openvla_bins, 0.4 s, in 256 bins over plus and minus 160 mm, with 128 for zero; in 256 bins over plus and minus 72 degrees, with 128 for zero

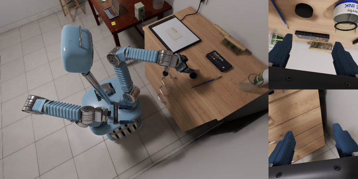R -21 139 689, 96 5 26, 7 90 -43, 72. L 325 -144 751, 79 4 61, -29 -85 43, 75. Camera 745, -8 -42 -90

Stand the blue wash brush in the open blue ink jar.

128 128 128 128 128 128 195 109 103 155 130 133 140 205
